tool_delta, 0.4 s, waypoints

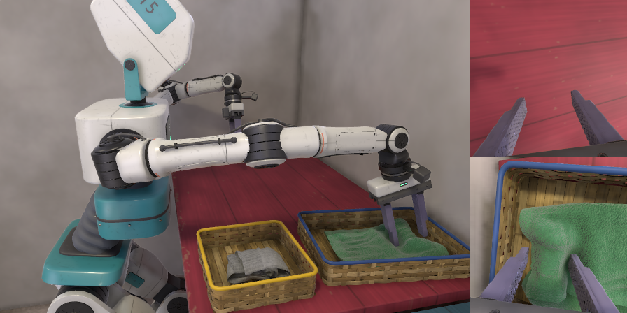R 425 436 743, 31 95 1, -95 31 -9, 62. L 5 363 1263, 7 95 -30, 22 -31 -93, 70. Base. Camera 474, 0 30 95, 100 0 0

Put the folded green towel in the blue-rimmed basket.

R500498470500500500500 L500500500 B500500500
